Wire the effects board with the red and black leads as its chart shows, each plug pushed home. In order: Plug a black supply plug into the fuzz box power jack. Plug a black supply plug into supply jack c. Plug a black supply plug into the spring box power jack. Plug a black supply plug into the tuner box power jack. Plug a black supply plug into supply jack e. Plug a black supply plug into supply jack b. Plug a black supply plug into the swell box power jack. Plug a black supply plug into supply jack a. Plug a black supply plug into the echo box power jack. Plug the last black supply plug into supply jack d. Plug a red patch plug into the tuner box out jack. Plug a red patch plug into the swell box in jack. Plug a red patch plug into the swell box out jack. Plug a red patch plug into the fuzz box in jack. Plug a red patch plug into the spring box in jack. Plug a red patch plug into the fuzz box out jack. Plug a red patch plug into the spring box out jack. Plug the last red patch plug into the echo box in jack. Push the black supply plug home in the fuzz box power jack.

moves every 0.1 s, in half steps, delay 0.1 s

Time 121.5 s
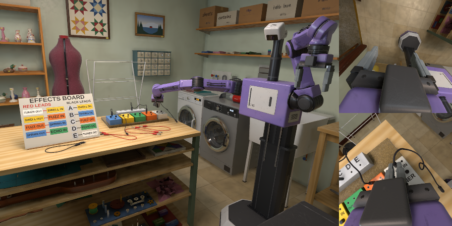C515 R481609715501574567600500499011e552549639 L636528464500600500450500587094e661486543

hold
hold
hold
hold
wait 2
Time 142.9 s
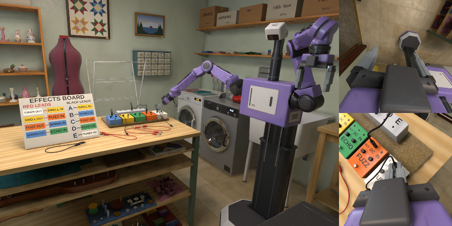C515 R480615718433573509513500599011e577523688 L637528464500600500450500587094e661485543

R500522500502500499500
R501520502501508504500
R501518502497506499500
R501506502
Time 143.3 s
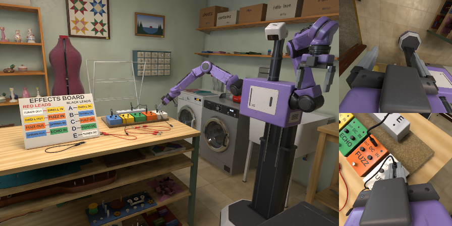C515 R480616718433574508511499599011e575523686 L636528463500600500450500587094e661486543

R502496499
R502494499
hold
hold
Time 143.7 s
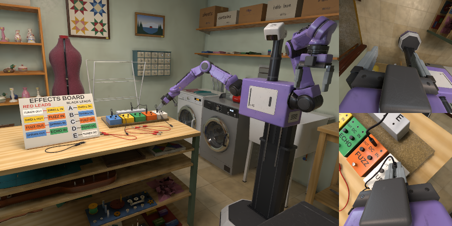C515 R480616718435576508512500599011e575522684 L635528464500600500450500587094e661486543

hold
R502494499500500500510
R502494499500500500509
hold
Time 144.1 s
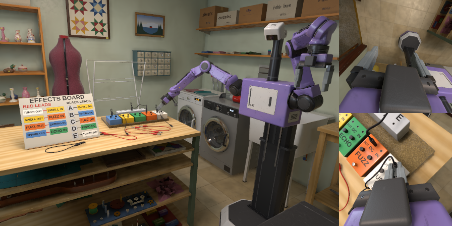C515 R480616718435576508512500599021e574522684 L636528464500600500450500587094e661486543

hold
R502496499
R508490497
R520476495501500497500
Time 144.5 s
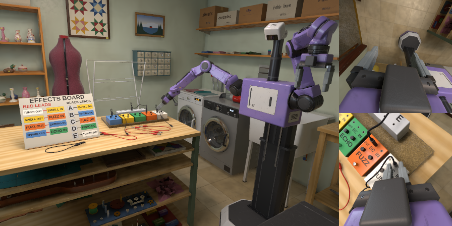C515 R481615718435576508512500599020e574521683 L636528464500600500450500587094e661486543

R533458491501500496500
R543436485499502490500
R551422476498504482500
R557422470493508468503
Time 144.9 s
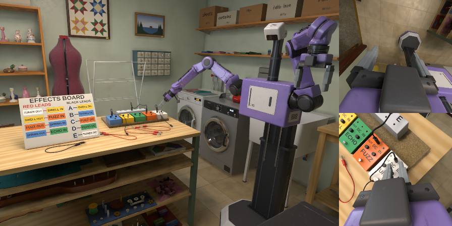C515 R486608716438578508513500599020e577514680 L636528464500600500450500587094e661486543

R559434463491516456500
R564454459488524447500
R567478460486534441500
R572494462481540439504
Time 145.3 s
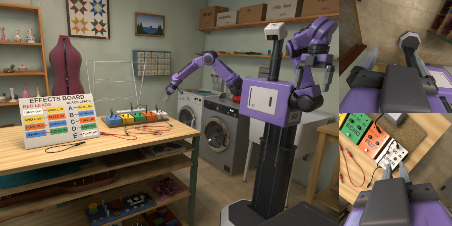C515 R497597710459591509522501597023e574504660 L636528464500600500450500587094e661486543

R574502462479542440500
R574506462475542441500
R575506459471542442500e474530498
R572512458468544445503
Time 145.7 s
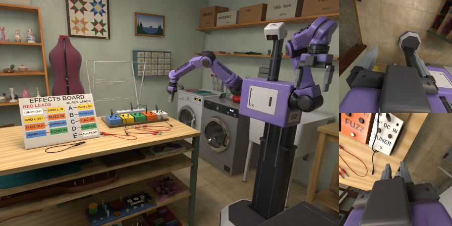C515 R509597704493600503546501589027e568507649 L636528464500600500450500587094e661486543

R570522457465544449500
R566540458460544451500
R560554458456544454500
R558566459453542457500
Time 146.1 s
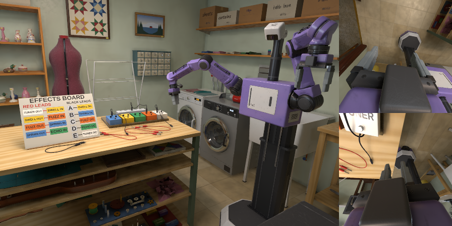C515 R520601697521596481567501574030e565513654 L636528464500600500450500587094e661485543

R553572458452542459500
R549570460451540464500
R543564464455538469500
R534550471462532477500
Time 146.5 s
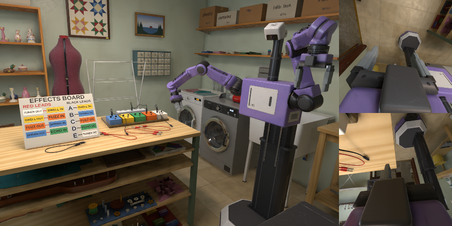C515 R529613690533580450583500555030e564523668 L636528464500600500450500587094e661485543

R524536479472524486500
R514522487483514493500
R507510491
R503502497497502499500
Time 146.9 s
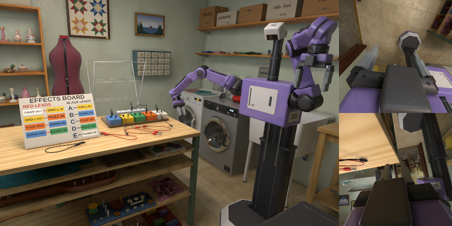C515 R533619686532568434590500544030e565531678 L636528464500600500450500587094e661485543

hold
R500500500
hold
B501500500
B509500500
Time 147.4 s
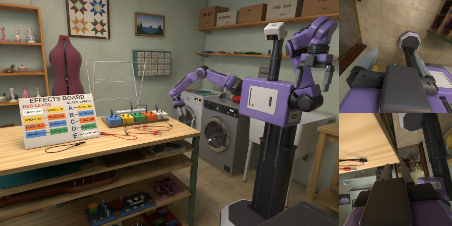C515 R533620686532567433590500543030e565532678 L636528464500600500450500587094e661485543

B524500500
B539500500
B549500500
B553500500
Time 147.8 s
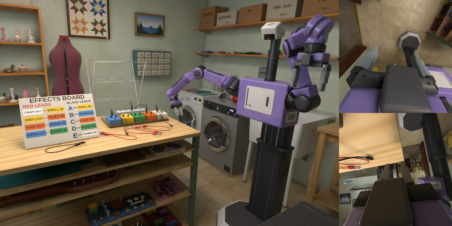C515 R524619681532567433590500543030e558532674 L627527459500600500450500587094e653485539

B550500500
B539500499
B523500499
hold
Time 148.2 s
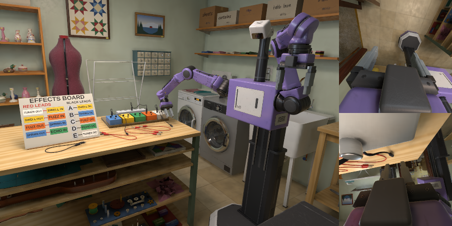C515 R506620671532567433590499543030e540532664 L608528448501600500451500587094e636485529

hold
hold
hold
hold
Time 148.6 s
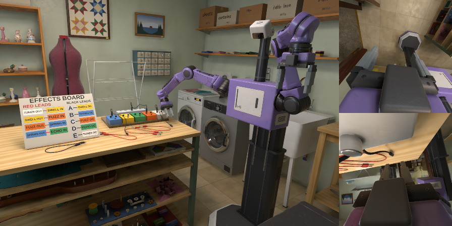C515 R507619671532567433590500543030e539532663 L610527449500600500451500587094e634485528

R497506492500498500497
R504510486500496500500
R510518475500492500500
R512526462500490500500
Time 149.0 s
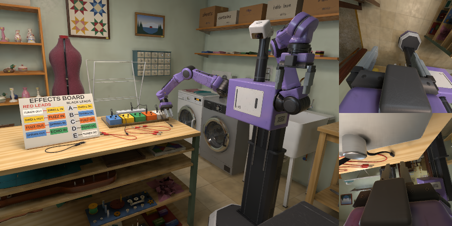C515 R507621670533567434590500544027e538532663 L609528449500600500451500587094e634485528

R511536454500488500500
R511542452500488500500
R512540460500490500500
R508534470
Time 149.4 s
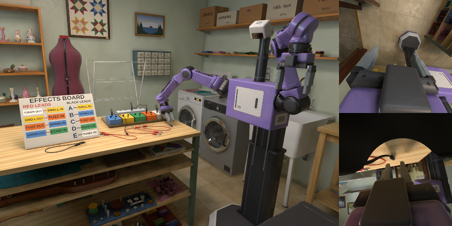C515 R509627662538567436586500550027e536532659 L609528448500600500451500587094e634485528

R509524482
R505516490500498500500
hold
hold
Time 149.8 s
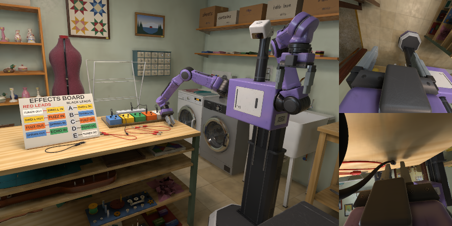C515 R511631659539567437585500552027e535534657 L609528449500600500451500587094e634485528

hold
R500500500
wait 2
R498500501
R499500503500500500485
R499500503
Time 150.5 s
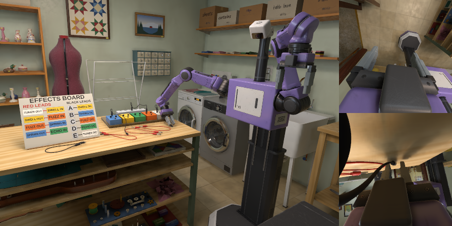C515 R510631659539567437585500552027e534534657 L609528449500600500451500587094e634485528

R499504503
R500510500500500500497
R500518500
R500518500500500500494
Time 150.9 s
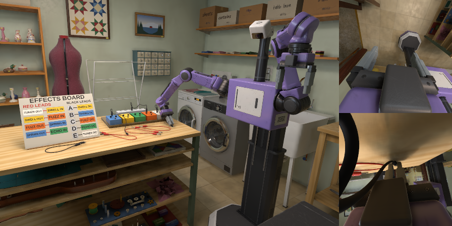C515 R510632659539567437585500552011e534535657 L609528449500600500451500587094e634485528

R500514500500500500494
R500512500
hold
R500510500502502499500
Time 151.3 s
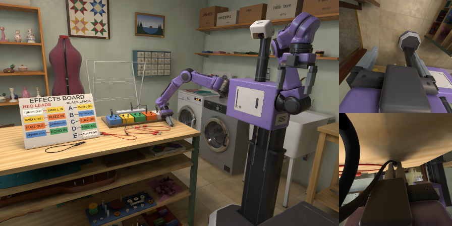C515 R510633659539566437585500553011e534537658 L610528448500600500451500587094e634485528

R500506500
R500498500
R500486500
R500462500
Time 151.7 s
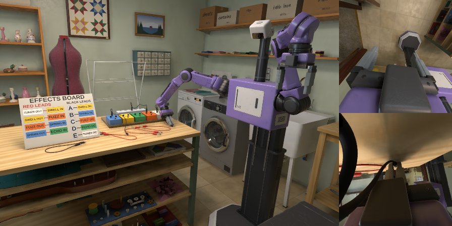C515 R510633659539567437585500552011e534536658 L609528448500600500451500587094e634485528

R498438501503502503500e509448482
R487422506511506507500e514430472
R476416515520514510500e516422461
R457422528533522516500
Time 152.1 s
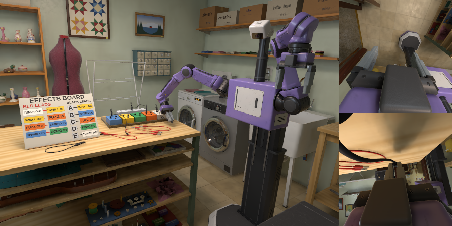C515 R509623660536570438587500550011e536528655 L609528449500600500451500587094e634485528

R444430539545528520500
R432436549554532521500
R428438555560536521500
R427438557563536518500
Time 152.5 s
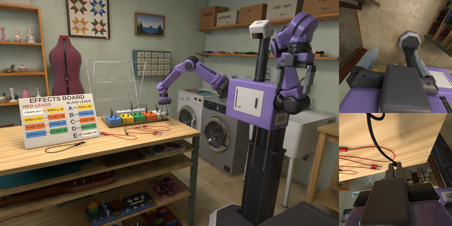C515 R499610666517588455594500535011e539515646 L609528449500600500451500587094e634485528

R427436559567538515500
R428436561567536511500e490498398
R429440563567532509500e482518405
R427448570566520507500e473538423
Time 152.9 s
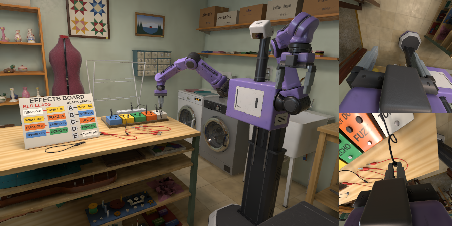C515 R487599677502599489599499513011e539510630 L609528449500600500451500587094e634485528

R423460577564506507500e468554443
R419476590564486507500
R413488598562470508500
R411498605561458511500
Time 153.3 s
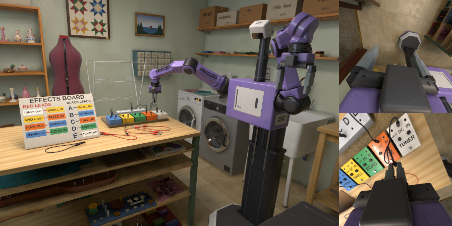C515 R473593690497596526599500511011e535517620 L609528448500600500451500587094e634485528

R410504605558454514500
R415510602552456516500
R421516595545460514500
R435528582534470512500
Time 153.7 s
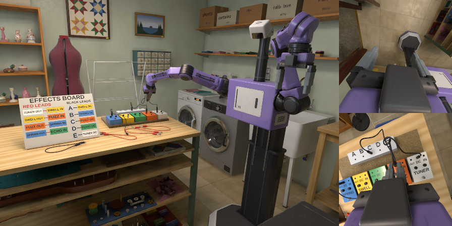C515 R458593707480583552593500536011e529528621 L609528449500600500451500587094e634485528

R448540571522480509500
R465548559
R476548546505494502500
R484538533
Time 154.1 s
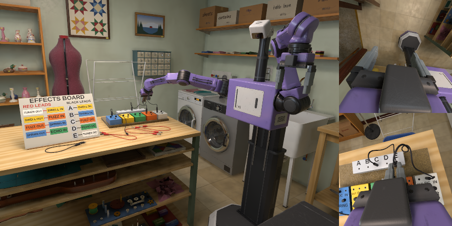C515 R449599718470575559589500546011e526538630 L609528449500600500451500587094e634485528

R491528522
R496516512
hold
hold
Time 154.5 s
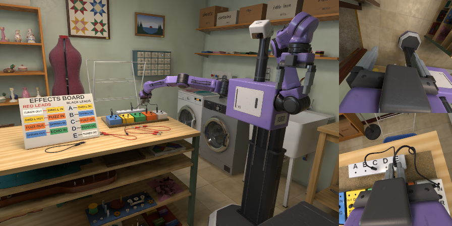C515 R447604722469574559588500547011e526544636 L609528449500600500451500587094e634485528

hold
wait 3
R510504509e500502500
R517512518e499508503
R522522526e501510508
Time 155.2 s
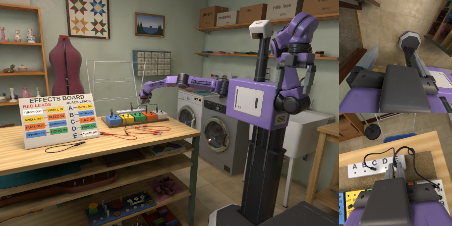C515 R447604723469574559588500547011e526544636 L609528449500600500451500587094e634485528

R522532526
R515542520
R508544510
R496536501
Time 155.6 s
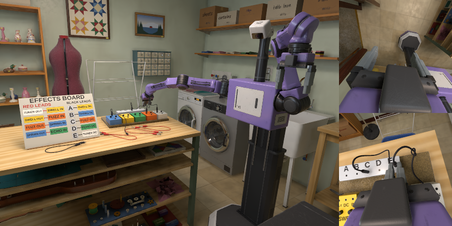C515 R450610727469574559588500547011e526546638 L609528449500600500451500587094e634485528

R489524493
R482510489
R480504490
R480500492
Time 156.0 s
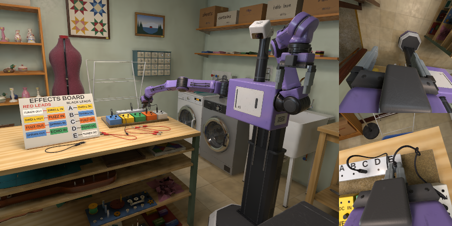C515 R449614726469574559588500547011e526550639 L609528449500600500451500587094e634485528

R485500494
hold
hold
hold
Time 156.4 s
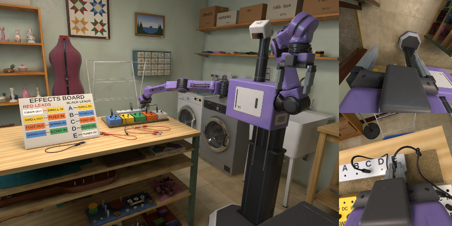C515 R446614725469574559588500547011e526553641 L609528449500600500451500587094e634485528

hold
R499502498
R499504498
R499508498
R499510498
R499512498498500501500
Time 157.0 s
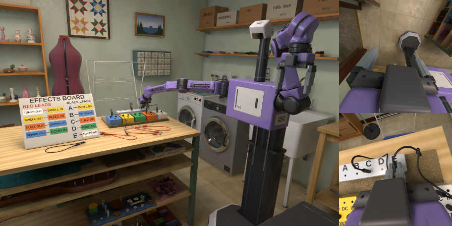C515 R446614725469574560588500547011e526553640 L609528448500600500451500587094e634485528

hold
hold
hold
R498504501
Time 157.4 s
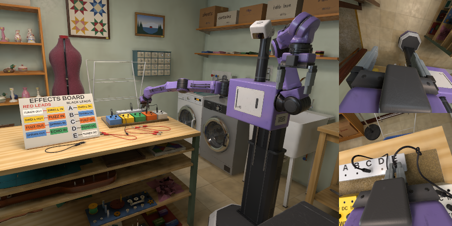C515 R446614724468573560588500547011e526553640 L609528448500600500451500587094e634485528

R500498500
R499496498
R501496496
R502498495
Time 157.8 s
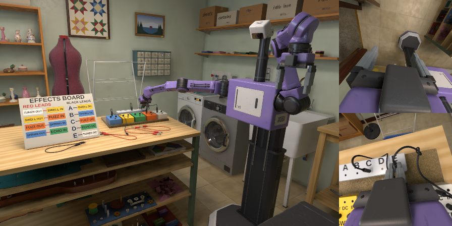C515 R446614724469574559588500547011e526552640 L609528449500600500451500587094e634485528

R503502497
R502508499
R500510500
hold
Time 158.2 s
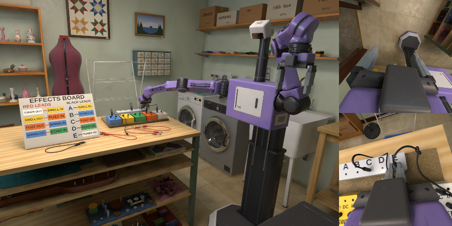C515 R446614723468574559588500547011e526552639 L609528448500600500451500587094e634485528

R501506502
hold
hold
R500504500499506498500
R502506499499510498500
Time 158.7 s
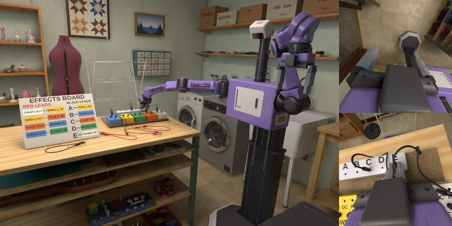C515 R446615723468574559588500547011e526552639 L609528448500600500451500587094e634485528

R501512502499504498500
R501520502500494500500
R501524504498484501500
R501526504497482499500
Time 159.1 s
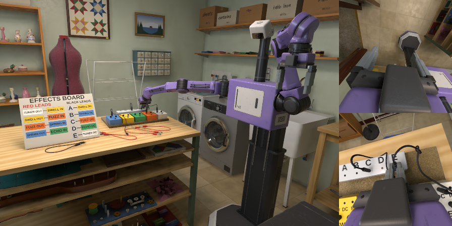C515 R446615723469574560589500545011e526554639 L609528448500600500451500587094e634485528

R501524504497494497500
R499522503496508495500
R499508503497512497500
R501496502
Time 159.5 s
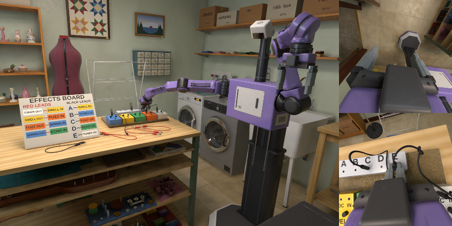C515 R446617723466573559587500550011e526553639 L610528448500600500451500587094e634485528

R503494501
hold
hold
hold
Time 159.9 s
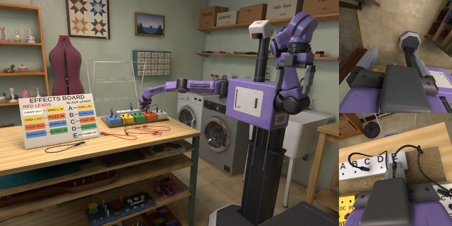C515 R446617723469575559588500547011e526552639 L608528449500600500451500587094e634486528

hold
hold
R502494499502500499510
R502494499502500499509
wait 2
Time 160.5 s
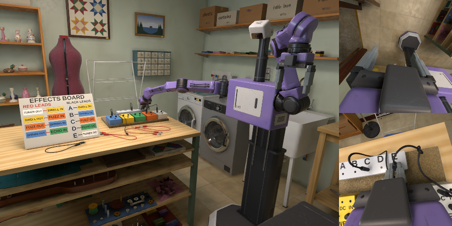C515 R446617723469575559588500547011e526553639 L609528449500600500451500587094e634485528

hold
hold
R501496496
R504492492
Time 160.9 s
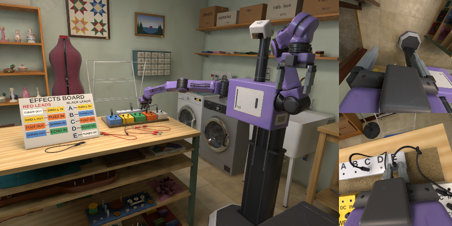C515 R447616724469574559588500547020e526552639 L609528448500600500451500587094e634485528

R509478482
R517460469497500499500
R522438454492500496500
R528422441482502491500e508420455
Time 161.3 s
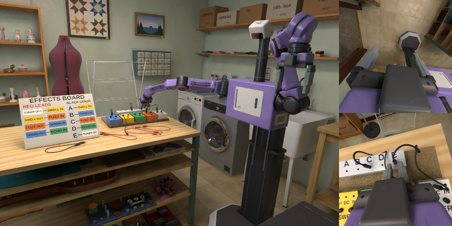C515 R448612720469575558588500547020e526548635 L609528449500600500451500587094e634485528

R533422429472502486503
R535434418459504478500
R538454408448504473505
R541474399441506470500
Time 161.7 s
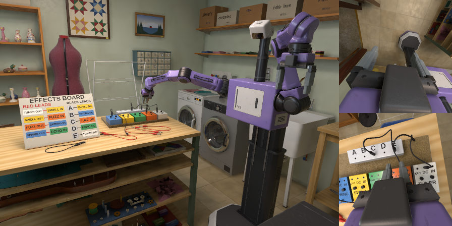C515 R454599708476586545589500546025e528534629 L609528448500600500451500587094e634485528

R543490392436506469500
R543498386434506468500
R543504386432506469505
R543512386432506469500
